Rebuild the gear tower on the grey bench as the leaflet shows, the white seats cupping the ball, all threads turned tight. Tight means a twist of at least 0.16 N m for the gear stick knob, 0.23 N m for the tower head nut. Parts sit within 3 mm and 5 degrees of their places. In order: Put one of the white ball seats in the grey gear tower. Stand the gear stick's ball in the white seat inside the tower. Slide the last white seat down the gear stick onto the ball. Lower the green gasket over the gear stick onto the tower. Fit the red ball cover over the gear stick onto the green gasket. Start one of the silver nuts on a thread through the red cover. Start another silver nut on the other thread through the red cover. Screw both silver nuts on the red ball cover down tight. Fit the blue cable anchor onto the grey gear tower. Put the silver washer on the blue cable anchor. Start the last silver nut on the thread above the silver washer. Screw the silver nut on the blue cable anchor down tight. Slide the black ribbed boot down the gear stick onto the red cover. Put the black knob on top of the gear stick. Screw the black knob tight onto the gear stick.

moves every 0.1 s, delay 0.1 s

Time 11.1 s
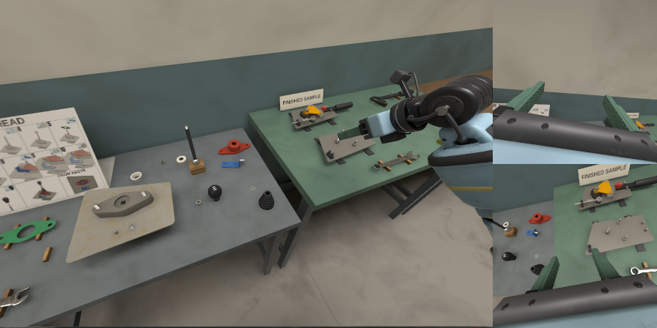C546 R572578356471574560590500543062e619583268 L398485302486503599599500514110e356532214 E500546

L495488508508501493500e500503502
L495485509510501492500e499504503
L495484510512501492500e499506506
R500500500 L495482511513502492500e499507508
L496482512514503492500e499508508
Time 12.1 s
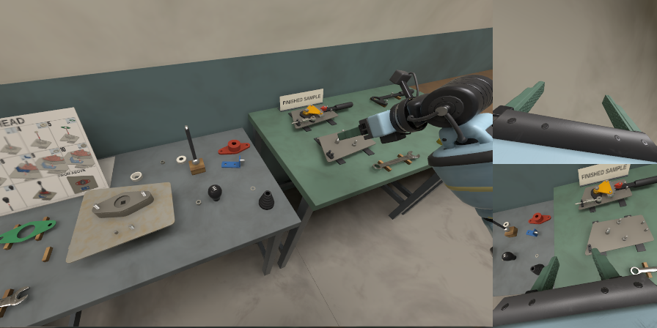C546 R572578356471574560590500543062e619583268 L394469312492464593596471498110e355538220 E500546

L510489512515511496500e501509512
Re500499500 L514492511513512498500e501508513
L519496512511514501500e500507515
L524500512510516503500e501507514
L529506513508516504500e501506514
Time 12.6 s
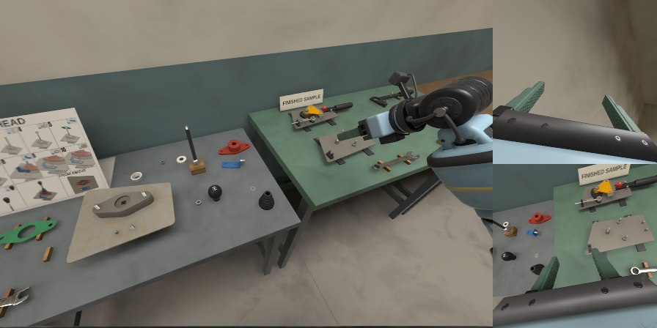C546 R572579356471574560590500543062e619583268 L400465319509443582591470470110e356543227 E500546

L533513514504517506500e503506516
L537520515501518509500e503507516
L539528517498518511500e503506515
L541534517496517512500e504504516
R500500500 L542541518493516514500e503502514
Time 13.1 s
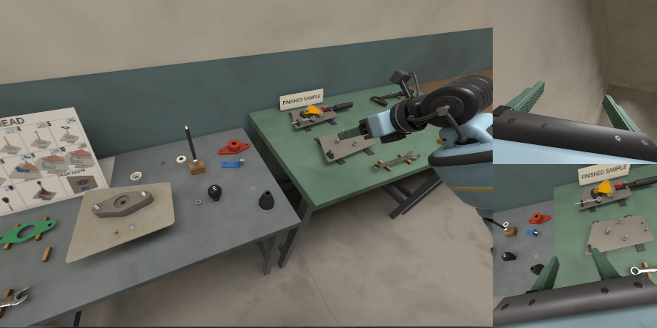C546 R572578356471574560590500543062e619583268 L420475328544444570577485438110e357546236 E500546

L541549519489515515500
L538556519486513516500
L533560519485511517500e504501513
L528563518483508518500e505501514
L523567519481505519500e505501514
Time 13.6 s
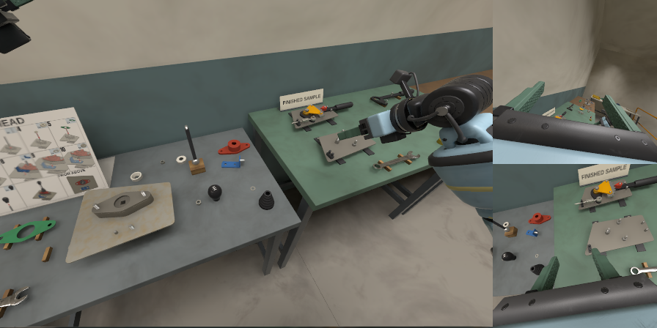C546 R572578356471574561590500543062e619583268 L440504338573477564564488424110e360547244 E500546

L517567517481503519500
L510567516481501519500
L504564515482498518500
L498562514483496518500
L493558513484494517500
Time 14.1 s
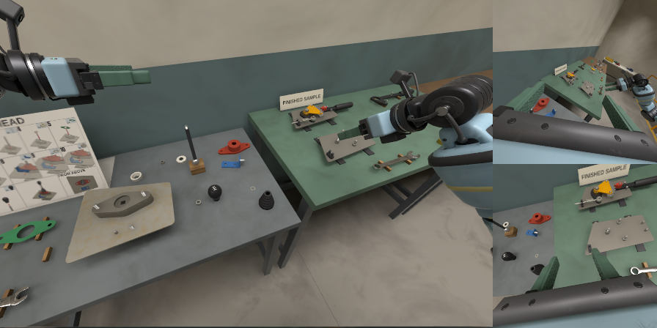C546 R572578356471574560590500543062e619583268 L447536346575520563566484427110e362546251 E500546

L488553512485492516500
L485547510486491516500
L482541508488491515500e505495509
L482535508491491513500e504494507
L482530507492491512500e504496507
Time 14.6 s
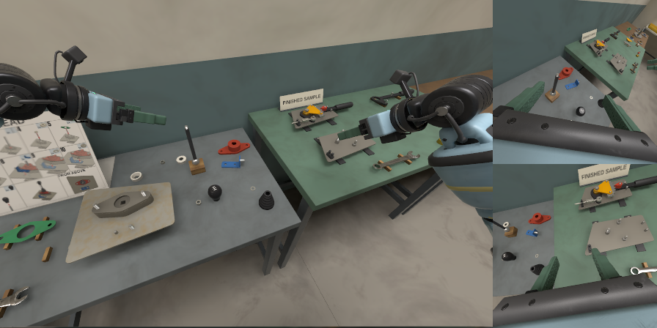C546 R572578356471574560590500543062e619583268 L439566352552559562581488443110e365545257 E500546

L482525505493491511500e504497507
L484520505495492509500e503498505
L486515504497493507500e502498503
L488511503497495506500
L492508502498496505500
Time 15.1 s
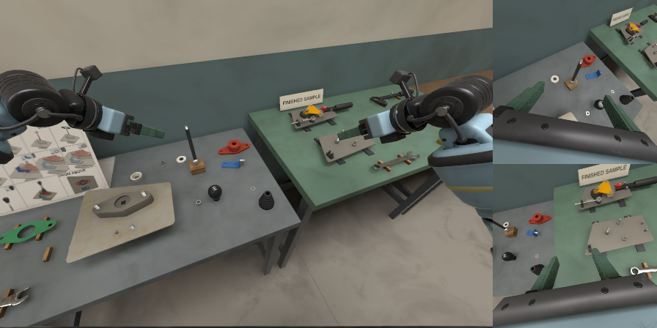C546 R572579356471574561590500543062e619583268 L430577355532572561590498456110e367544260 E500546

L496505501
hold
hold
hold
L500500500
Re510488498
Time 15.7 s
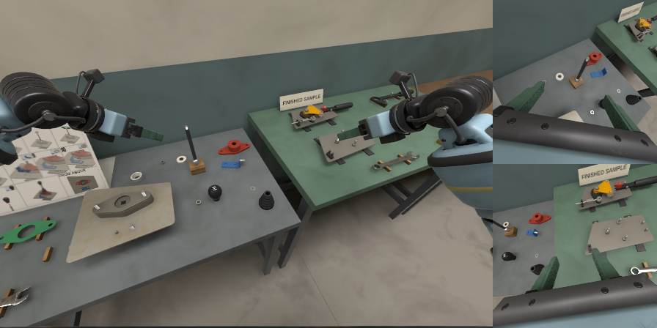C546 R572579356471574560590500543062e619583268 L428579355528574561591500458110e367544260 E500546

Re519478495
Re520474494
Re517475495
Re515475495
Re513476495
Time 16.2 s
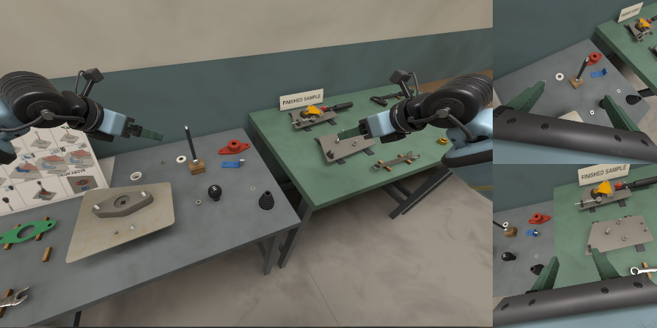C546 R572578356472574561590500543062e627572266 L428579355528574561591500458110e367544260 E500546

R500499500e511476496
Re509477496
Re508479496
Re507479497
Re506480497
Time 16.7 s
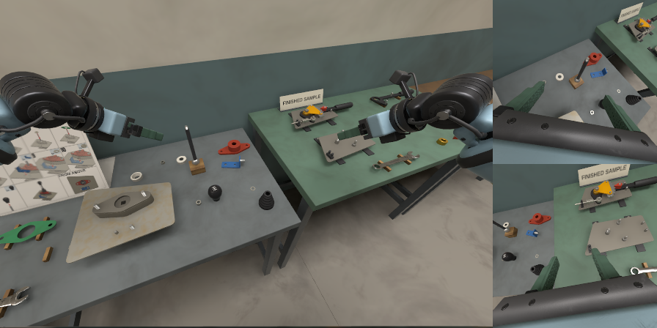C546 R572578356472574561590500543062e633560263 L428579355528574561591500458110e367544260 E500546

Re505481497
Re504480498
R499501500e504481497
R499500500500500501500e502482499
Re502482498
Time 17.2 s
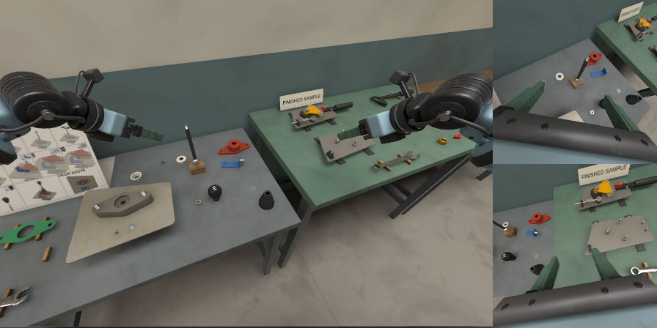C546 R571578356471574561590500543062e635550262 L428579355528574561591500458110e367544260 E500546

Re501484499
hold
hold
hold
L501498496500500500460
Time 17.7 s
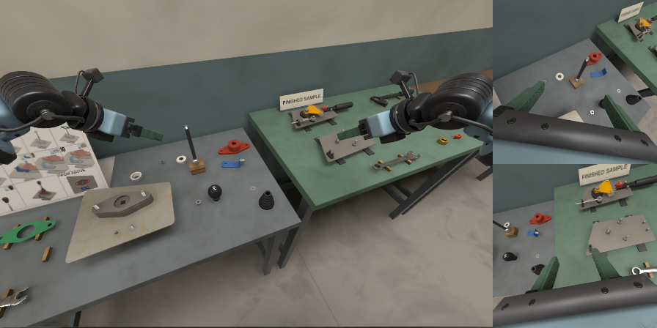C546 R571578356471574561590500543062e636544261 L428579355528574561591500458110e367544260 E500546

L503496491499500500460
L506492483500500500460
L509489476500500500460
L509489475500500500467
L508491478
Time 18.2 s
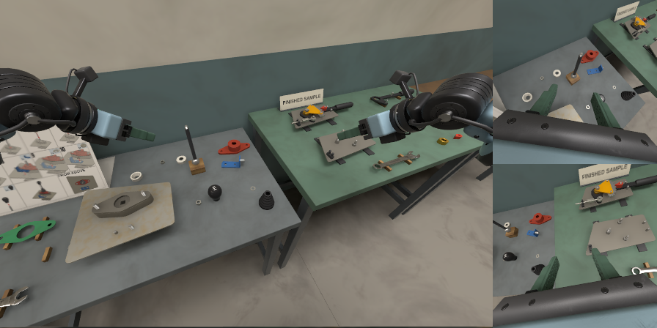C546 R571578356471574561590500543062e636544262 L432575347528574561591500458057e365543257 E500546

L505494485e497495494
L504496491e499494497
L502498496
hold
hold
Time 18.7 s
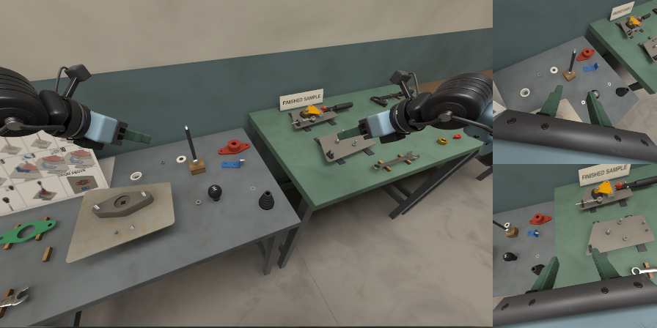C546 R571578356471574561590500543062e636544262 L434572341528574561591500458046e364541254 E500546

hold
L500500500 B501500501
B506503506
B517509516
B529515528
B540521538
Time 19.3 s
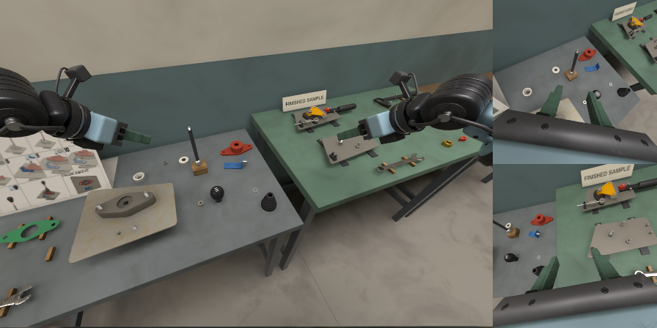C545 R571578356471574561590500543062e635544263 L433572341528574561591500458046e363541255 E500546

B548526546
B553529551
B554530553
B554529552
B551528550
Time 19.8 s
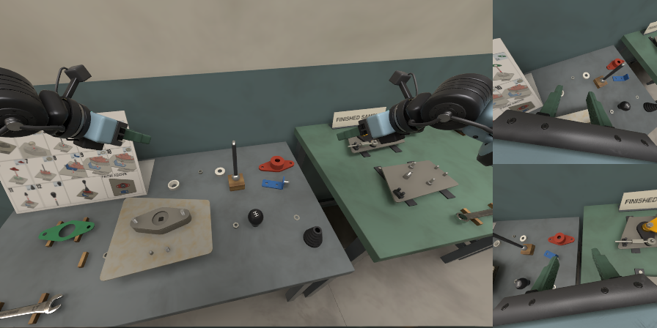C546 R571579356471574560590500543062e636544261 L434572341528574561591500458046e364541254 E500546

B545524544
B536519535
R501498497500500500500 B525513525
B513507514
hold
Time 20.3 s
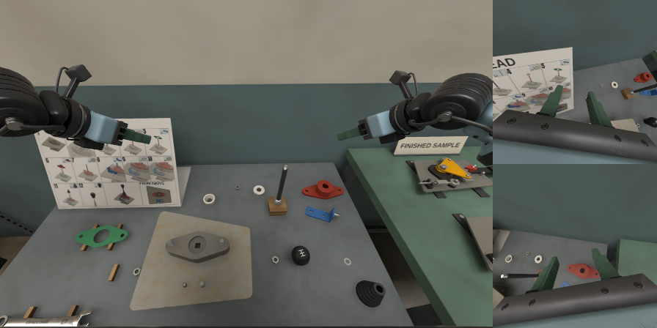C546 R572579356471575560590500543062e636543261 L434573341528574561591499458046e364541253 E500546

hold
hold
R500501501
hold
hold
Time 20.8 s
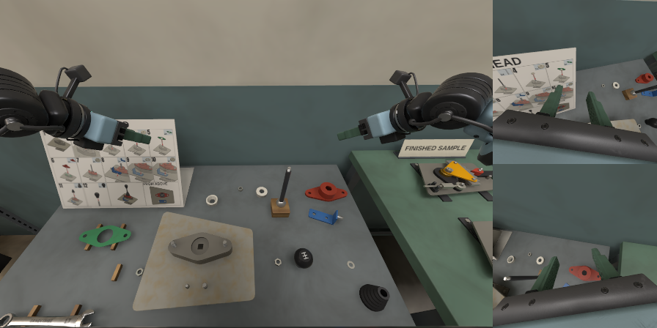C546 R571578356471574560590500543062e635544262 L434572341528574561591500458046e364541254 E500546

hold
hold
hold
R493500499500500500497
R484500498
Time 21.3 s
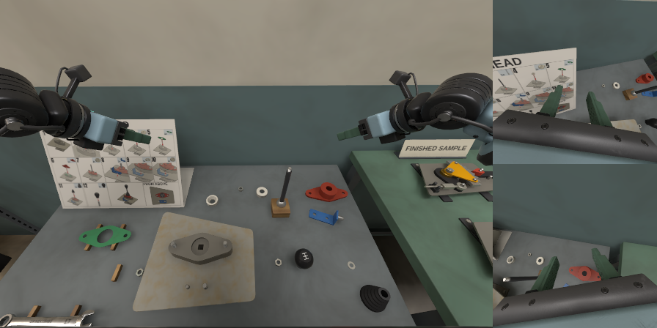C546 R572578356471574560590500543062e636544262 L434572341528574561591500458046e364541254 E500546

R470500496500499500500
R458500494500498500500
R450501492500498499500
R446503491500498500500e478498527
R445506491499496500500e474498529
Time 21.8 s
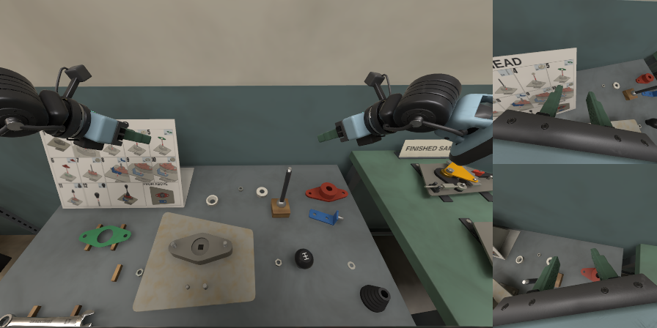C546 R554578353470574560589500545059e630544270 L434572341528574561591500458046e364541254 E500546

R446509492499495500500e473501528
R447515492500494500500e471506527
R447518492500493500500e470509525
R450522492500492500500e471511522
R451526492499491500500e470513520
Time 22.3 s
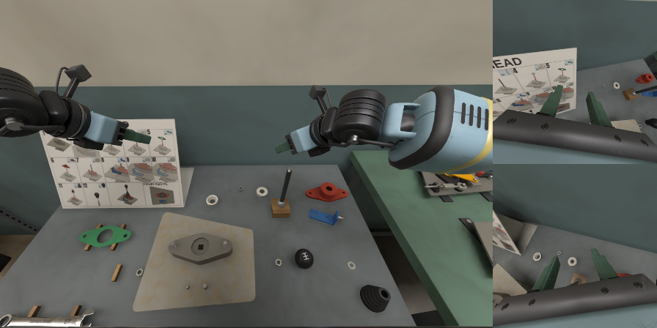C546 R525585348465575556585500553059e615546284 L434572341528574561591500458046e364541254 E500546

R453531492499489500500e470516518
R455533492500488500500e471518515
R458536492500488500500e472520512
R459537492500488500500e471520510
R460539492500487500500
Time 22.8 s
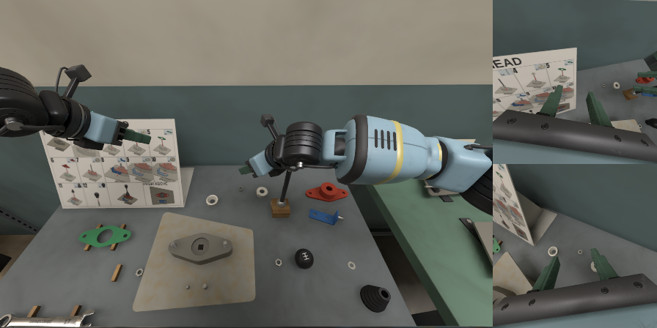C546 R500601344455576547572500569059e599554293 L434572341528574561591500458046e364541254 E500546

R461540492499487500500
R461539493499487499500
R462538493500488499500
R468534496500490500500e469516503
R476530500500494500500e474513501
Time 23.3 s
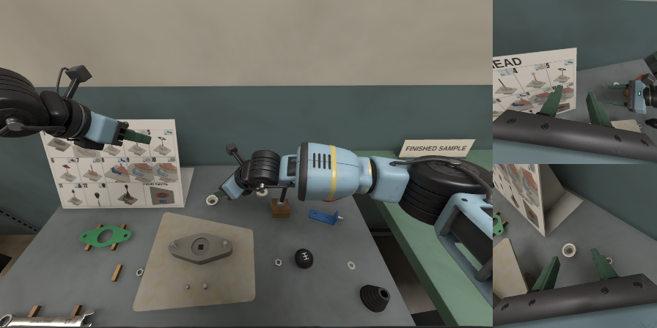C546 R481620340447577536556500583059e581566297 L434573341528574561591500458046e364541254 E500546

R484521503500497500500e482509500
R491513502
R497506502
hold
R500500500
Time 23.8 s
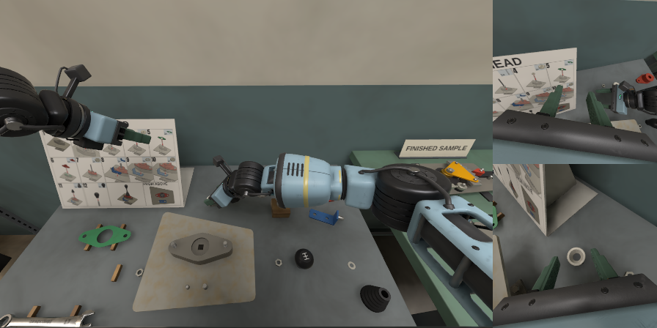C546 R471632340444577531549500587059e572570297 L434572341528574561591500458046e364541254 E500546

hold
hold
R497505502
R494511503501500501500
R493515503
R494516504
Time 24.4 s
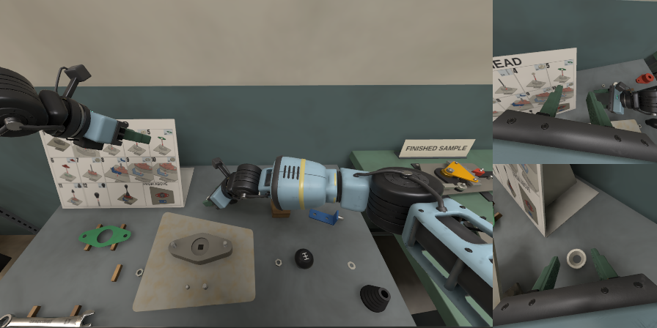C546 R469635341444576532549500587059e571572297 L434572341528574561591500458046e364541254 E500546

R495513502
R498508501
hold
R500501500
R500500500500500500470
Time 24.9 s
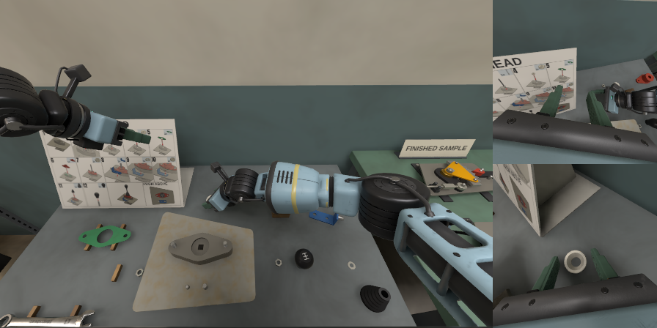C546 R468640342444576532549500587059e567575296 L434572341528574561591500458046e364541254 E500546

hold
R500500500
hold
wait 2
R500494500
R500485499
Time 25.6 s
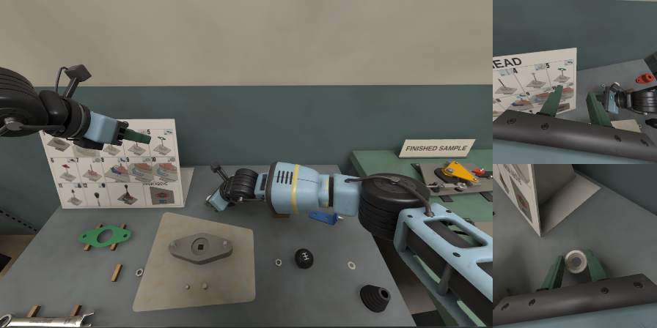C546 R467640342444576532549500587040e567575296 L434572341528574561591500458046e364541254 E500546

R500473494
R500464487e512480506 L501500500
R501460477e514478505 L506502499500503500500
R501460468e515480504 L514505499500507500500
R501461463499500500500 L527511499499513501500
